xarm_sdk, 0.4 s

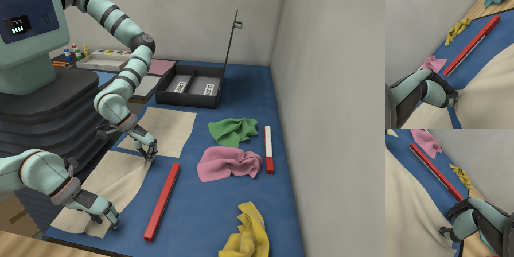R 368 -271 11, 3 0 -100, 100 1 3, 24, tips 13 24 103, 18 61 105, 3 61 105. L 386 -42 28, 3 0 -100, -100 -3 -3, 0, tips 12 -33 104, 18 -39 105, 6 -38 105. Base. Camera 662 -528 527, -21 79 -58, 97 25 0
right.set_servo_cartesian([367.7, -270.8, 11.4, 178.2, 0.0, 90.5])
right.set_gripper_position(250)
right.move_thumb(12.7, 24.5, 102.8)
right.move_index(17.6, 60.5, 105.1)
right.move_middle(3.5, 61.0, 105.1)
left.set_servo_cartesian([385.9, -41.9, 28.1, -178.5, 0.0, -88.3])
left.set_gripper_position(0)
left.move_thumb(11.9, -32.9, 103.8)
left.move_index(17.6, -39.2, 104.5)
left.move_middle(5.9, -37.8, 104.7)
base.move(0.0, 0.0, 0.0)

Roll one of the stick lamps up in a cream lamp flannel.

right.set_servo_cartesian([366.1, -271.3, 8.8, 177.3, 0.0, 90.5])
right.set_gripper_position(486)
right.move_thumb(12.8, 5.0, 105.2)
right.move_index(17.7, 63.3, 105.3)
right.move_middle(3.5, 63.9, 104.9)
left.set_servo_cartesian([385.9, -42.0, 27.9, -178.5, 0.0, -88.3])
left.move_thumb(15.4, -53.2, 95.0)
left.move_index(15.8, -25.6, 97.7)
left.move_middle(4.5, -31.7, 101.6)
base.move(-0.1, 0.0, 0.0)
